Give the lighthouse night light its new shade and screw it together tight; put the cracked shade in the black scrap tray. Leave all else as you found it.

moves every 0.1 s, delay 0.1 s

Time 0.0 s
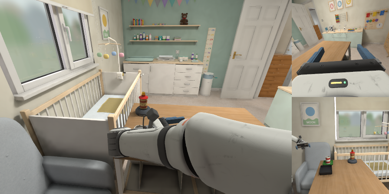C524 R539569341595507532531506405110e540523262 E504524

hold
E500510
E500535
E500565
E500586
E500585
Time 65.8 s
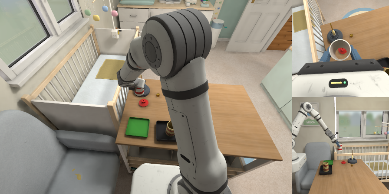C549 R490640403520575563595499470057e514530310 E504549

R503494554
R503496554501501500500
R503497552
R502498547500501500500
R502499535
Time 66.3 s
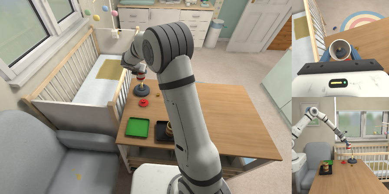C549 R491637431521575563595500468057e513540325 E504549

R501499522
R501499510
R500499503
hold
hold
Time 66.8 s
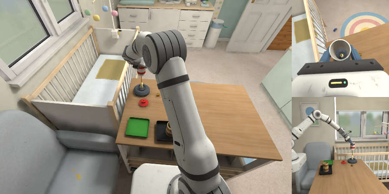C549 R492637442521575562595500468057e513547332 E504549

hold
hold
R500506499
R500514499
R499526500502500500500
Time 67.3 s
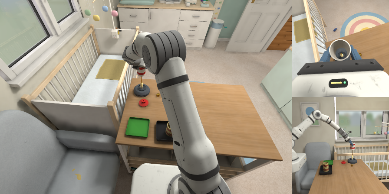C549 R492639442521575562595500468057e513547332 E504549

R499534500503500499500
R499540499504500498500
R500541498506500498500
R500539497508500497500
R499534496509500497500
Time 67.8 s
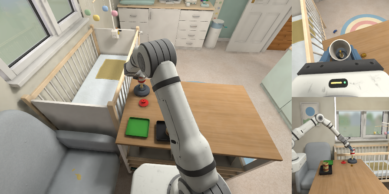C549 R492658442523570568595500468057e509555337 E504549

R497525496508500497500
R498516497506500498500
R500509499504500499500
R501506499
R500504499
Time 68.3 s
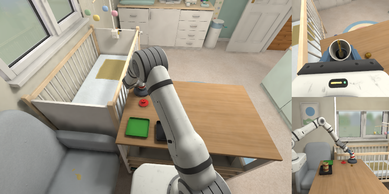C549 R491669441526561575595500468057e504563341 E504549

R499503499
R499502498
R499500498
R499499498499500501500
R500500498497500501500
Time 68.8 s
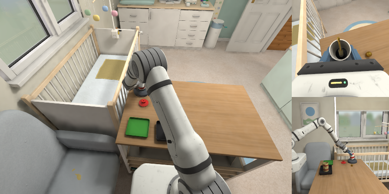C549 R491670440525561575595500468057e504563341 E504549

R501501500495500501500
R502502503493500502500
R502502504492500503500
R502502504493500503500
R501502503493500503500
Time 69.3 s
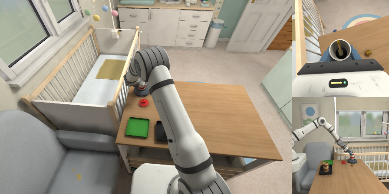C549 R491671441523571567595500468057e506563342 E504549

R501502503494500502500
R501503502496500502500
R500503502498500501500
R500503501
R500502500499500500500
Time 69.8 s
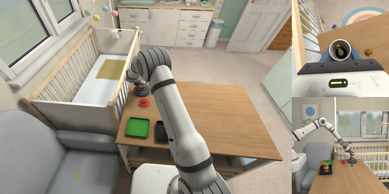C549 R492673442521575562595500468057e507565344 E504549

hold
hold
R500500500500500500510
R500500500500500500514
hold
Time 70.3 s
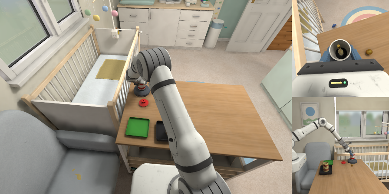C549 R492673442521576561595500468063e508565344 E504549

hold
hold
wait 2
R499494496500500500511
R497487491
R495478485
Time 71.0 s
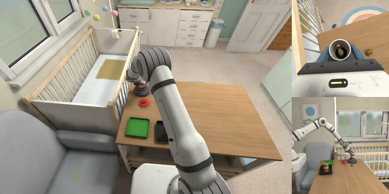C549 R492672442521576561595500468071e508564343 E504549

R494474480500500500477
R496480474
R499492468501500500500
R503505462502499499500
R505514456
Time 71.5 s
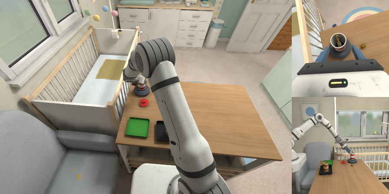C549 R490663428521575563595500468066e507551333 E504549

R506520454501499499500
R506523456502499499500
R505527462
R504528470502500500500
R502524481
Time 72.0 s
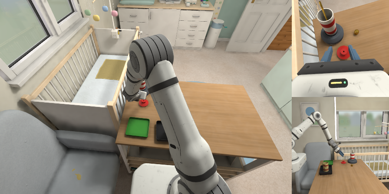C549 R493673408521573565595500470052e504549330 E504549

R501518491
R501510497500500500500
hold
hold
hold
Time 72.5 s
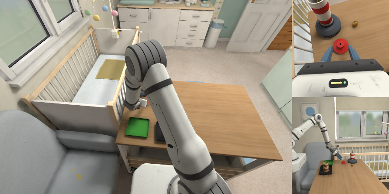C549 R493682402520572566595500470052e501553332 E504549

hold
R501503504
R503508509500500500489
R505514513
R505516515
R504514513
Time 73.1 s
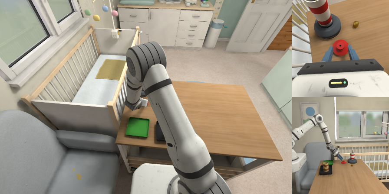C549 R495685405521572566595500470043e502557335 E504549

R503510510
R502505505
R500501502
hold
R500500499500500500460
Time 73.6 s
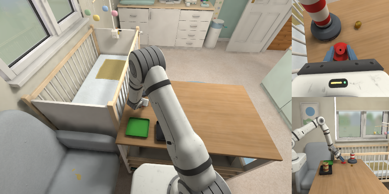C549 R496689410520572566595500470041e502561339 E504549

hold
hold
hold
hold
hold
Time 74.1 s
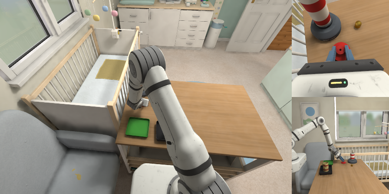C549 R496689410521572566595500470028e502561339 E504549

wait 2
R500492500
R500483500
R500472500
R500465500
R500456501
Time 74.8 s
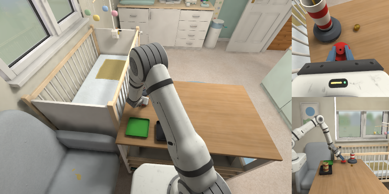C549 R496681410520572566595500470028e505553334 E504549

R500449502
R499446505500501500500
R499447509
R498450517
R497455526500501499500
